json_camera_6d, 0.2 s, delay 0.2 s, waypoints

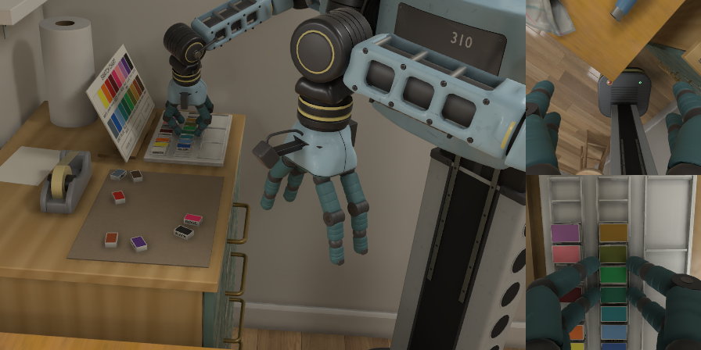R -168 -115 1421, -5 68 73, 100 7 0, 24, tips 19 -21 131, 19 20 131, -19 21 131, -19 -21 131. L 60 56 757, -5 87 49, -59 -43 68, 112, tips 19 66 131, 19 -66 131, -19 -66 131, -19 66 131. Base. Camera 1446, 6 -87 -49
{"right": {"position": [-0.168, -0.115, 1.421], "rotation": [0.053, -0.733, 0.678, 0.997, 0.071, 0.000], "gripper": 0.024, "thumb": [0.019, -0.021, 0.131], "index": [0.019, 0.020, 0.131], "middle": [-0.019, 0.021, 0.131], "ring": [-0.019, -0.021, 0.131]}, "left": {"position": [0.060, 0.056, 0.757], "rotation": [-0.805, 0.255, -0.536, -0.591, -0.427, 0.684], "gripper": 0.112, "thumb": [0.019, 0.066, 0.131], "index": [0.019, -0.066, 0.131], "middle": [-0.019, -0.066, 0.131], "ring": [-0.019, 0.066, 0.131]}, "base": [0.000, 0.000, 0.000]}

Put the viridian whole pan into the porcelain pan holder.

{"right": {"position": [-0.168, -0.115, 1.421], "rotation": [0.051, -0.736, 0.675, 0.998, 0.066, -0.003], "gripper": 0.038, "thumb": [0.019, -0.028, 0.131], "index": [0.019, 0.028, 0.131], "middle": [-0.019, 0.026, 0.130], "ring": [-0.019, -0.026, 0.130]}, "left": {"position": [0.060, 0.056, 0.757], "rotation": [-0.805, 0.254, -0.536, -0.591, -0.428, 0.684], "gripper": 0.112, "thumb": [0.019, 0.066, 0.131], "index": [0.019, -0.066, 0.131], "middle": [-0.019, -0.066, 0.131], "ring": [-0.019, 0.066, 0.131]}, "base": [0.000, 0.000, 0.000]}
